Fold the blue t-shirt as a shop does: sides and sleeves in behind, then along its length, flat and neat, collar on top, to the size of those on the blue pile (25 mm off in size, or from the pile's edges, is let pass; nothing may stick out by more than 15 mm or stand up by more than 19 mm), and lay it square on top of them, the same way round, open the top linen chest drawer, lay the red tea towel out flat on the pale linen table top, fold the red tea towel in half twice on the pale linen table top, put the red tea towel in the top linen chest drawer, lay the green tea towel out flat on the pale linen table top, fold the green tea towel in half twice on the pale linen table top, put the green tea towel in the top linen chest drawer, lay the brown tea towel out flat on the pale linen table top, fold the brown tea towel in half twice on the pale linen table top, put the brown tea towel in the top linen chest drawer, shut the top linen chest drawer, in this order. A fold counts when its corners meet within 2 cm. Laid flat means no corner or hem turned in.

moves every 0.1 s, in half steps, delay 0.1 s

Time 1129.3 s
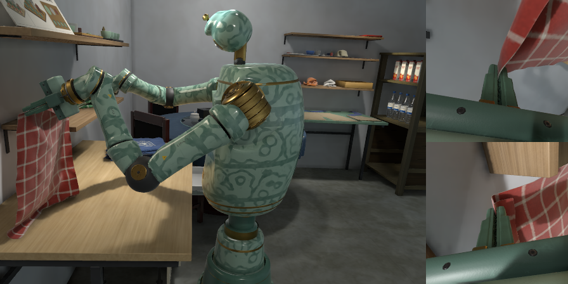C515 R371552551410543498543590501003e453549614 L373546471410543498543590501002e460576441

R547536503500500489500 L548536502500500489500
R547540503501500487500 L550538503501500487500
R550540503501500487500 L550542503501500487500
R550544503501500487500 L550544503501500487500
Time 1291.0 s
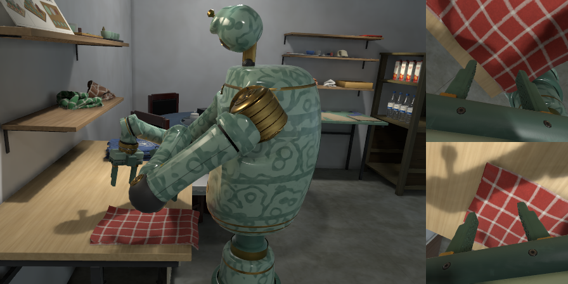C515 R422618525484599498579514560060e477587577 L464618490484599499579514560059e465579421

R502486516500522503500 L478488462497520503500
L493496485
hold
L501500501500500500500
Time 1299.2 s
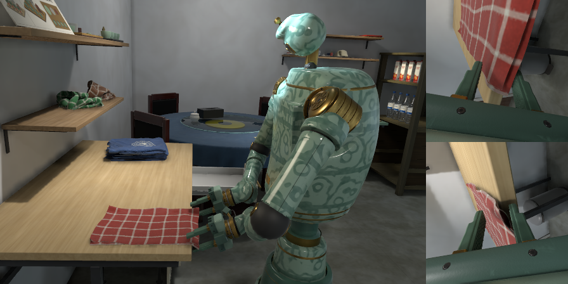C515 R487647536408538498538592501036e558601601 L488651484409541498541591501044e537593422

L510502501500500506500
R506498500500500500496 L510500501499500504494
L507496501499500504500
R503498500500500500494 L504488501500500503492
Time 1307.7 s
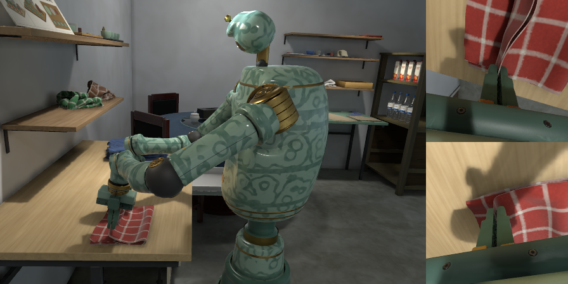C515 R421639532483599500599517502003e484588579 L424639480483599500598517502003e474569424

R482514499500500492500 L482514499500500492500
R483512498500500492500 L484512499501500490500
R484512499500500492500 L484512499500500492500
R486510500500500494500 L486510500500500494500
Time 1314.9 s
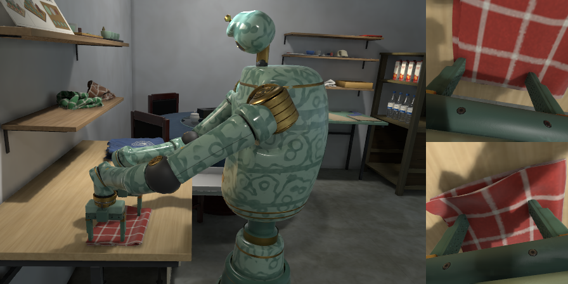C515 R425648523500600500600500502090e482587568 L421648478500600501600500502090e473571432

hold
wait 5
R500496503 L500498494
R500490503 L500490494
R501482501 L500484497
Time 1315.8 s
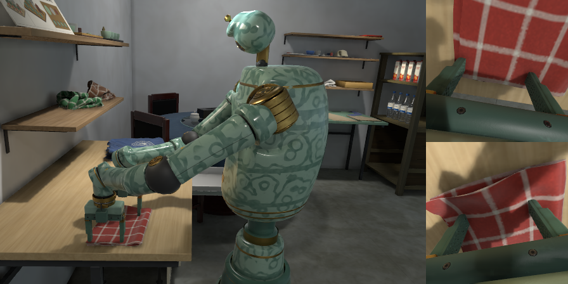C515 R425648523500600500600500502090e482587568 L421648477500600500600500502090e473571431

R501476501 L500478503
R502476504 L507476507
R502474507 L514474508
R500470511 L523472511
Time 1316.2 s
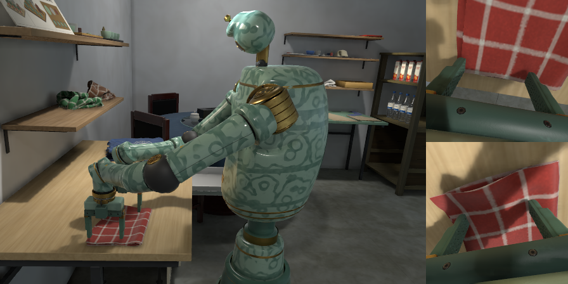C515 R425643524500600500600500502090e481587569 L422643478500600500600500502090e472569429

R500470514 L527470512
R502480510 L519480509
hold
R500500500
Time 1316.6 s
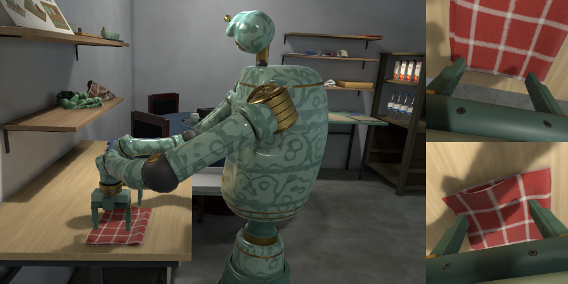C515 R425638526500600500600500502090e481586572 L426638480500600500600500502090e472568427

hold
R500502500 L501502501
R497514500 L497514509
R493528499 L492528514
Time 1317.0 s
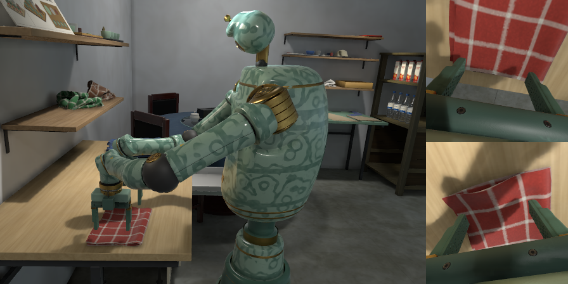C515 R425639526500600500600500502090e481586571 L426639480500600500600500502090e472568428

R492532500 L491532516
R494528500 L495528511
R497524500 L499522507
R500520500 L501520501
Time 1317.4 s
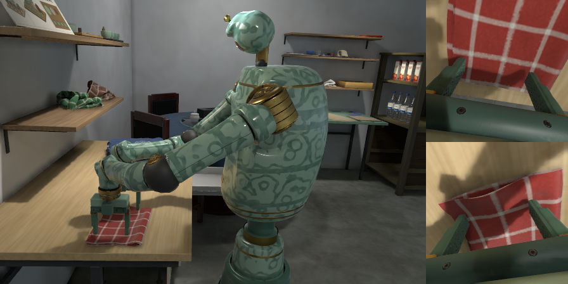C515 R423646526501600500600499502090e481586569 L424646483500600500600500502090e472571433

R500514500 L500514500
R501512499 L500510500
L500506500
R501506501500500500500
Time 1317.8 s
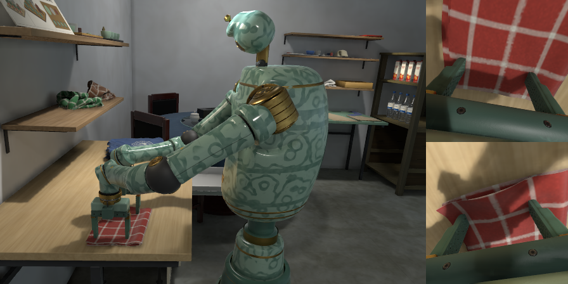C515 R423648526500600500600500502090e481586568 L424648483500600500600500502090e473572434

hold
hold
hold
B492500500
B478500500
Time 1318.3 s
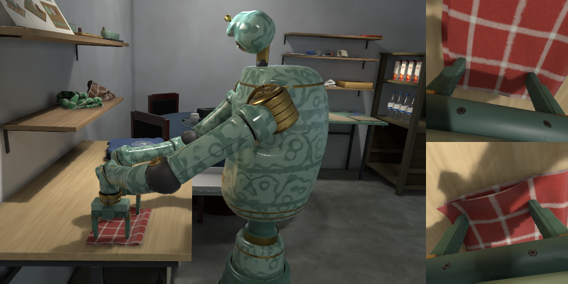C515 R423648526500600500600500503090e482586569 L424648483500600500600500502090e474572434

B463500500
B451499500
B445499500
B444500500
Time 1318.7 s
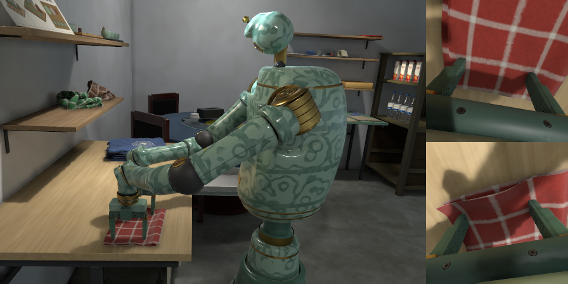C515 R443648526500600500600500502090e501586569 L444648483500600500600500502090e493572435

B448500500
B456500500
B468500500
B484500500
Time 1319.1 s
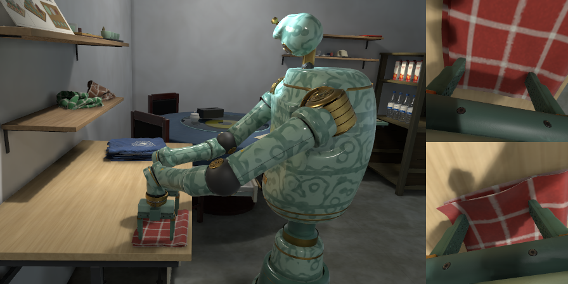C515 R462648527499600500600501502090e520586569 L463648484499600500600501502090e511572435

hold
hold
hold
hold
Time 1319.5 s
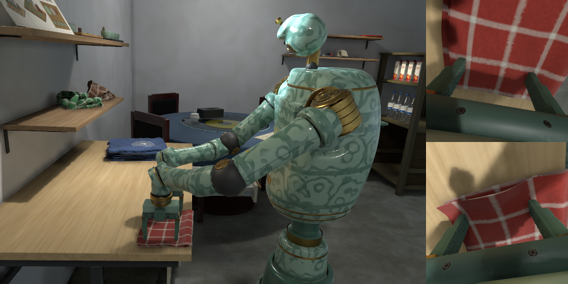C515 R463648527500600500600500502090e521586569 L464648484500600500600500502090e513572435

hold
R507500501 L508500500
R516500501 L514500500
R521502501 L520502499
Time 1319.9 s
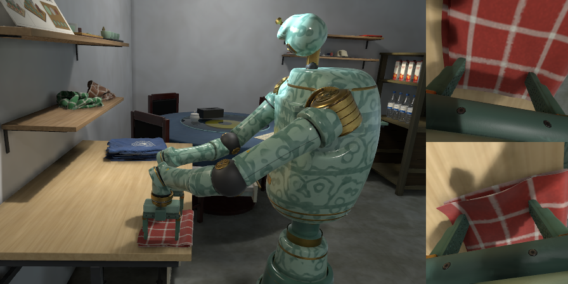C515 R464648527500600500600500502090e522587570 L465648484500600500600500502090e513572434

R521502501 L523500499
R521500501 L523500499
R521500501 L520502499
hold
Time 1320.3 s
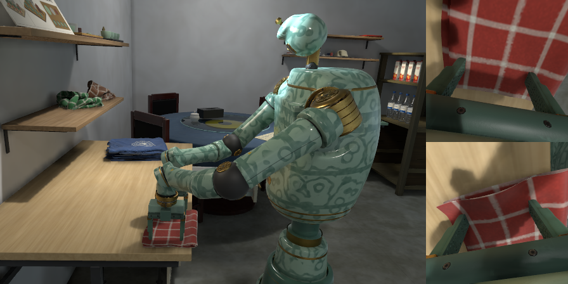C515 R468648527500600500600500502090e525590573 L469648484500600500600500502090e514573431

hold
hold
hold
R501484501500500503500 L503484500500500503500
R503466503500500506497 L501466499500500506497
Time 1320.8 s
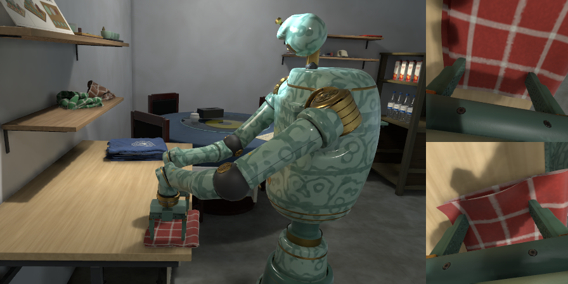C515 R469647527499600500600501502090e525590573 L470647484499600500600501502090e514572430

R504462501499500507496 L503462497499500507500
R506468503500500508497 L506468497500500508494
R511476505500500514500 L510476496499500516500
R517480505501500523495 L518480495499500521490
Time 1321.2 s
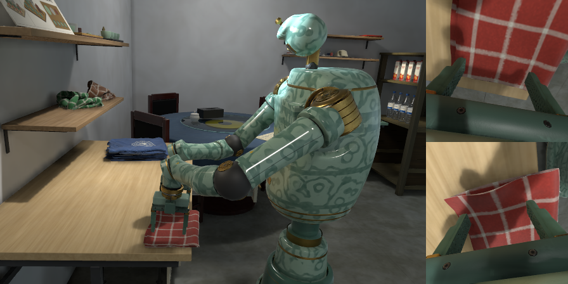C515 R470640527491600500600509503084e527591578 L471640483491600500600509502090e515570424

R530484509499500527500 L531484494499500527500
R543484510499500527496 L541486495499500527489
R551486510499500527500 L549488494499500527500
R555488511499500527495 L554488493499500527496
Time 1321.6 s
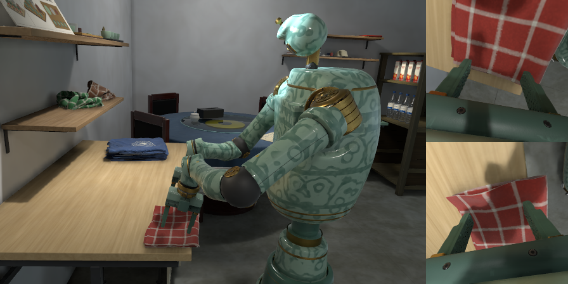C515 R478637529471596499596529503075e536596587 L479637482472596499596528502074e520571416

R555490511499502527500 L555490491499500527500
R553492509499502527496 L554492493499500527496
R543494507499500527500 L545494493499500527500
R534494508501500525500 L534496496499500527500
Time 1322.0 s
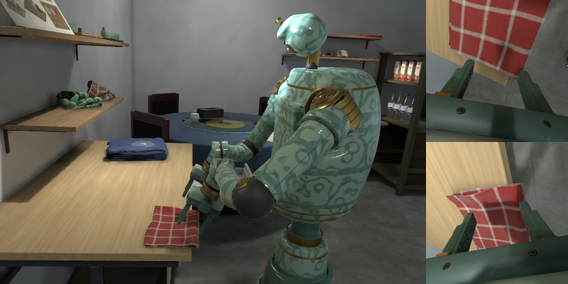C515 R489635532453588498588547502066e547599595 L490635480453588499588547502066e526575410

R524498506501500525500 L524498498499500527500
R518500504499500527497 L520502497498500528496
R514504502499500530500 L517506497498500528500
R514508502499500530500 L516510498498500528500
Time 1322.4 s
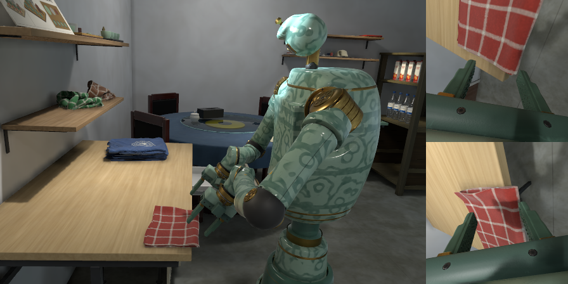C515 R493635532436577498577564502063e554600601 L494635480436577499577564502062e532580409

R514514502501500528500 L513512498499500530500
R513518501499500527496 L513516498499500530497
R510520501499500527500 L511520497499500527500e516520509
R509524503499500527500 L510524498499500527500
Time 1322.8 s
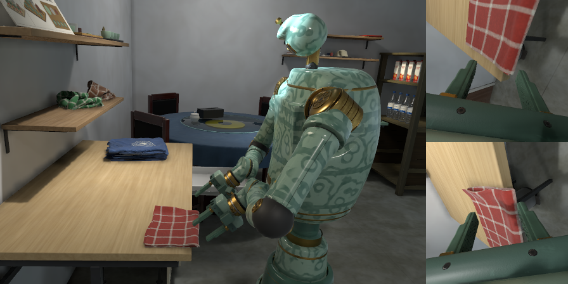C515 R495638533422562498562578501059e558600603 L497638479421562498562579501059e537586411

R507526501499500530500 L508526500501500528500
R507530501499500530497e507504496 L507528498499500530497
R506532500499500527500 L504532498499500530500
R500530500499500524500 L503532500499500527500
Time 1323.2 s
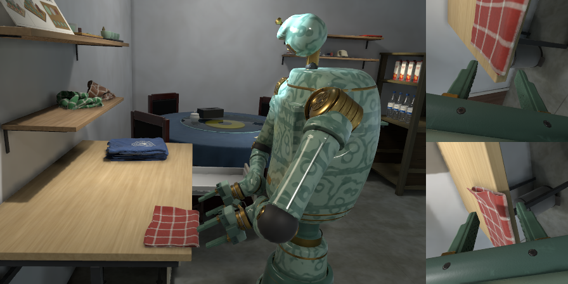C515 R497644533410544498544590501056e560601602 L498645479410544498544590501056e541591415

R500520500500500517500 L501520501
hold
R500500500 L500500500500500500500
hold
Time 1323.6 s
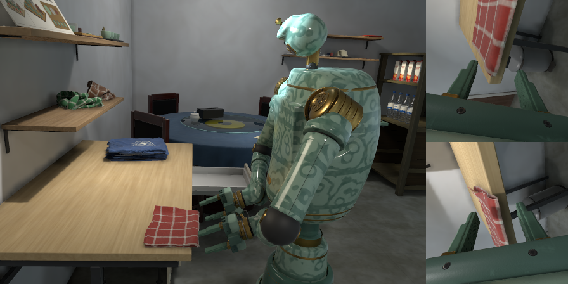C515 R497647533407537498537593501056e561602601 L498647479407537498537593501056e542593417

L497500500
R489500500 L489500500
R476500499 L477498501
R467498499 L472498501
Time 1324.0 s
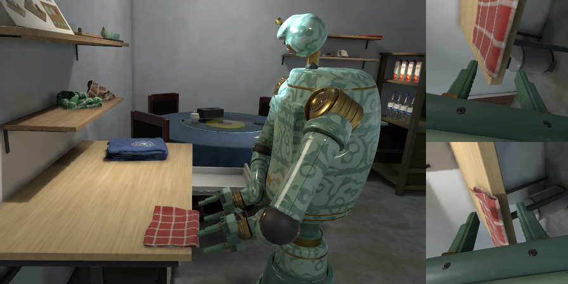C515 R494647533407537498537593501056e560602600 L496647479407537498537593501056e541593417

R470498499 L472500501e479488505
R470498499 L473500499
R473500499500500500491 L475498501500500500490
R483498500 L486498500
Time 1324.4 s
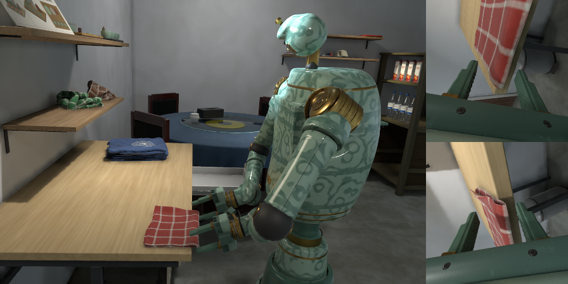C515 R488647533407537498537593501056e556601599 L490647479407537498537593501056e538591418

R497496500500500500481 L496496499500500500481
R504496501 L504494498
R506496500500500500491 L504494498500500500472
R503494500 L503496500
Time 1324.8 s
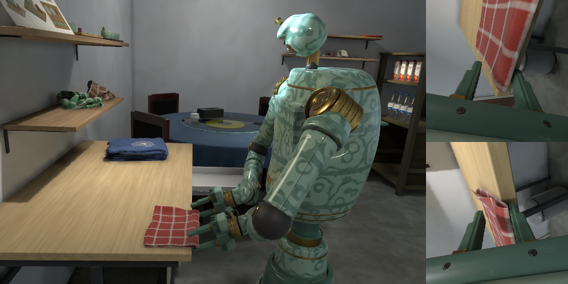C515 R487647533407537498537593501028e556601599 L490646479407537498537593501028e538590418

R503496500500500500492 L503496500500500500492
R504500501 L504500501
R506504500500500500493 L504504501500500500492
R504504501 L504504501
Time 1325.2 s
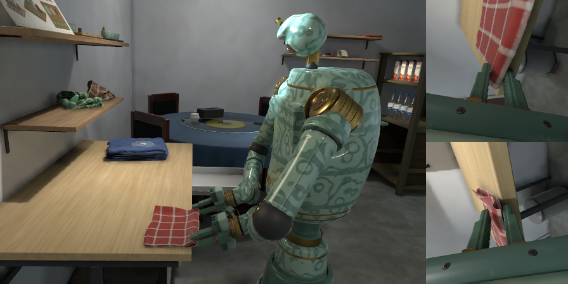C515 R488647533407537498537593501013e557601600 L490647479407537498537593501012e538591418

R503504500500500500495 L506504500500500500496
R503506500 L504506498
R504506498 L503506500
R504504498 L503506500
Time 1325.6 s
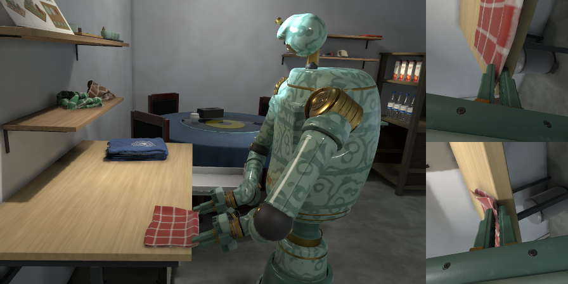C515 R489648533407537498537593501008e557601599 L491648479407537498537593501008e538591418

R503504500 L503504500
L503504500
hold
hold
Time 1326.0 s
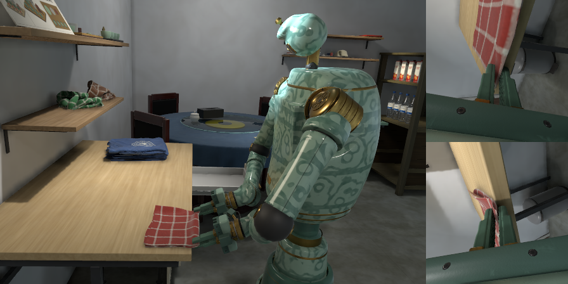C515 R489648533407537498537593501008e557601599 L491648479407537498537593501008e539591418

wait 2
R494490500500500494500 L494490500500500494500
R487478499500500489500 L487478499500500489500
R479468499500498486500e476488513 L479468499500500486500
R475464501501498484500e472486512 L475464501501500484495
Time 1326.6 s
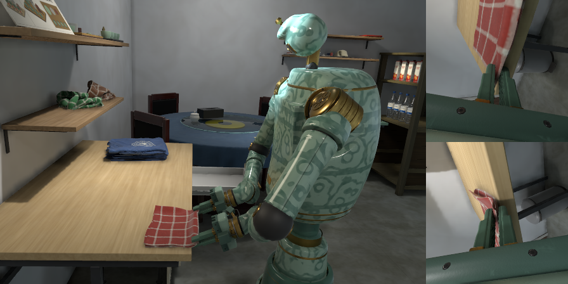C515 R487646533409542498542591501007e555600601 L490646479409542498542591501008e536589416

R463456501501500479500e468484508 L465456500501500479500
R453448500501502473500e460484501 L453448500501500473500
R445438500501500470500 L443440499502500469500e449438482
R442434497499500469500 L441434499501500467500
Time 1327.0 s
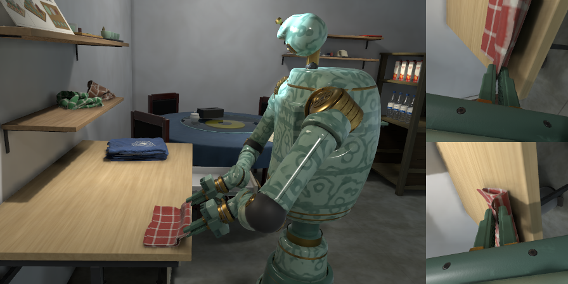C515 R479636533418557499557582501007e547596601 L481636479418557498557582501006e528579412

R452432498499500469500 L452430498501500467500
R469434498501500470500 L470432499502500469500
R487434499501498473500 L487434502499500475500
R500438500501500479495 L499438501499500480500e476456496
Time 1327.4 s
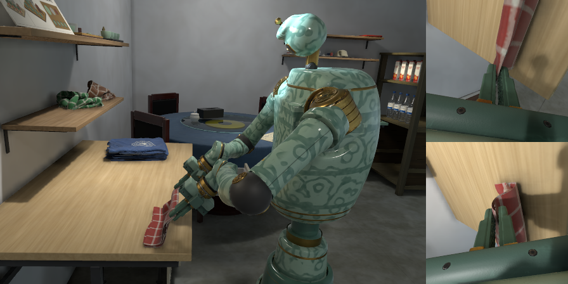C515 R470622533432574498574568502007e537593597 L472622479432574499574568502006e521567409

R507440501500500483500 L506440500500500483500
R508444500501500484500 L507442498500500483500
R511446500501502482500e475494468 L508444500501500482500
R513446501501502482500e475494465 L510444501501500482500
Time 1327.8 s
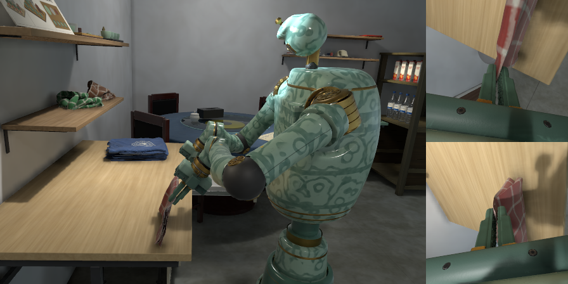C515 R471609533443582498582558502005e533592591 L473609479442582499582558501006e517559408

R516448501501502482500e476496464 L513446501500500483500
R518452501501502484500e474488472 L516450501498500484500
R513470501501500490500e480488486 L511470500
R504490501e490494496 L504490498501498496500
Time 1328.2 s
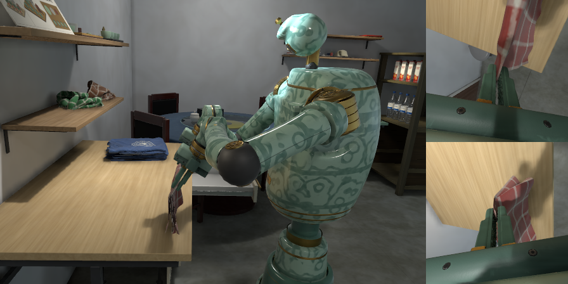C515 R474598533452588498588548502005e528590586 L476598479452588499588548501006e514551408

L500500500
R500500500500502500500
hold
hold
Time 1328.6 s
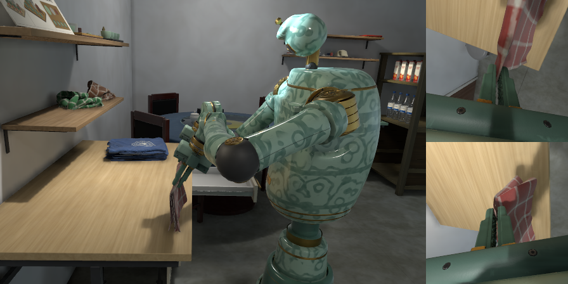C515 R474598533453588499588547502005e528590586 L476598479453588500588547502005e514552408

hold
hold
hold
hold
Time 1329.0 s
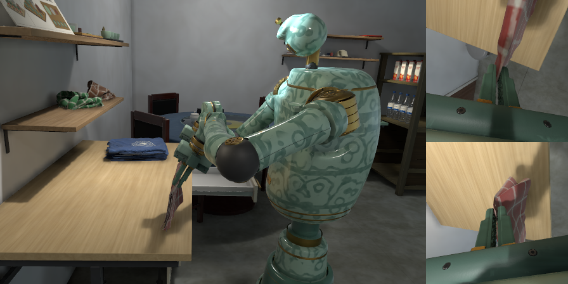C515 R474598533453588499588547502005e528590586 L476598479453588500588547502005e514552408

hold
hold
hold
hold
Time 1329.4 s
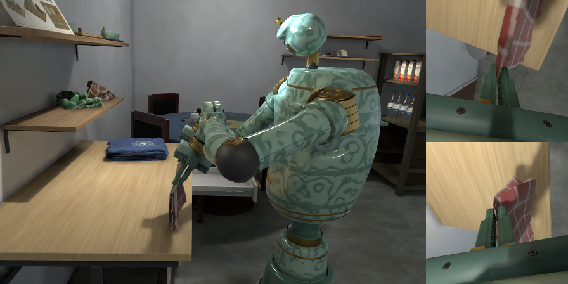C515 R474598533453588499588547502005e528590586 L476598479453588500588547502005e514552408

hold
hold
hold
hold
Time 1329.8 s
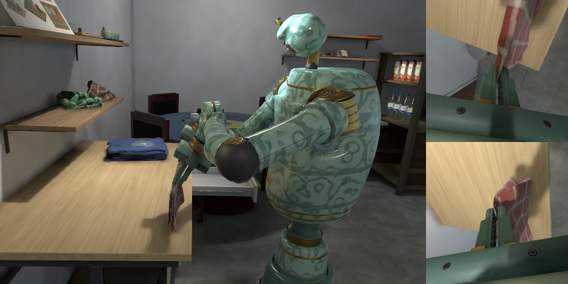C515 R474598533453588499588547502005e528590586 L476598479453588500588547502005e514552408

hold
hold
hold
hold
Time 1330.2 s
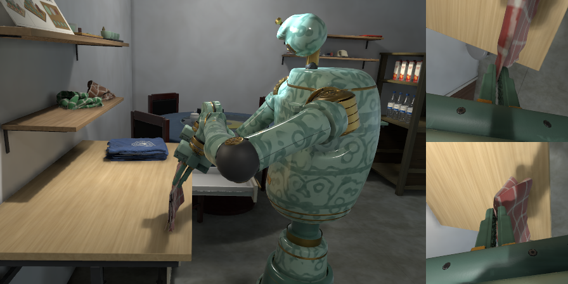C515 R474598533453588499588547502005e528590586 L476598479453588500588547502005e514552408

hold
hold
hold
hold
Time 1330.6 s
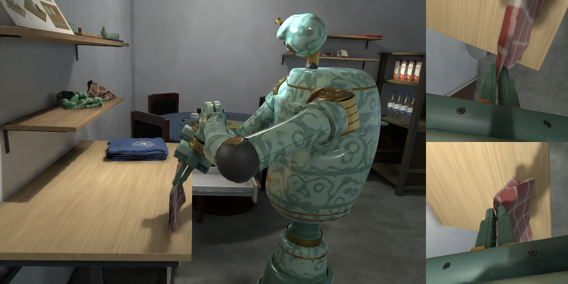C515 R474598533453588499588547502005e528590586 L476598479453588500588547502005e514552408

hold
hold
hold
hold
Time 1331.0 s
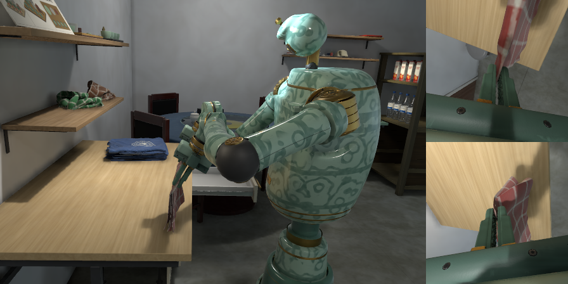C515 R474598533453588499588547502005e528590586 L476598479453588500588547502005e514552408

hold
hold
hold
hold
